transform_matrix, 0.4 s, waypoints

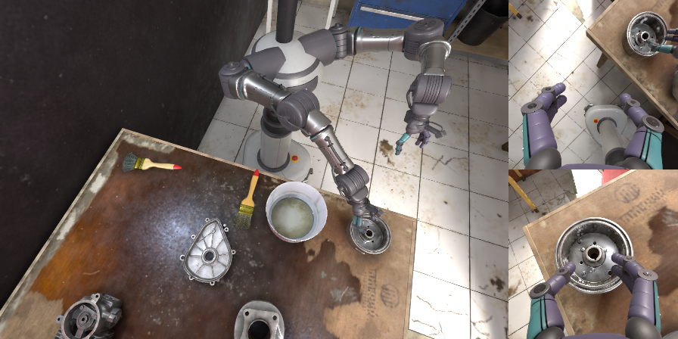R 548 -18 73, 62 19 -76, 30 -95 0, 39, tips 0 -25 96, 8 25 97, -8 25 97. L 431 149 193, 38 -4 -93, -8 -100 0, 59, tips 0 35 96, 8 -35 97, -8 -34 97. Camera 556 -371 796, -38 17 -91, 44 90 -1
right matrix: 0.728 0.300 0.616 0.548 0.230 -0.954 0.193 -0.018 0.645 0.001 -0.764 0.073; gripper: 0.039; thumb: 0.000 -0.025 0.096; index: 0.008 0.025 0.097; middle: -0.008 0.025 0.097
left matrix: 0.923 -0.085 0.376 0.431 -0.077 -0.996 -0.035 0.149 0.377 0.003 -0.926 0.193; gripper: 0.059; thumb: 0.000 0.035 0.096; index: 0.008 -0.035 0.097; middle: -0.008 -0.034 0.097

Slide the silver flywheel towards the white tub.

right matrix: 0.739 0.300 0.603 0.556 0.235 -0.954 0.186 -0.016 0.631 0.004 -0.776 0.043
left matrix: 0.922 -0.087 0.377 0.431 -0.079 -0.996 -0.037 0.149 0.378 0.005 -0.926 0.193; thumb: 0.000 0.036 0.096; index: 0.008 -0.035 0.096; middle: -0.008 -0.035 0.097
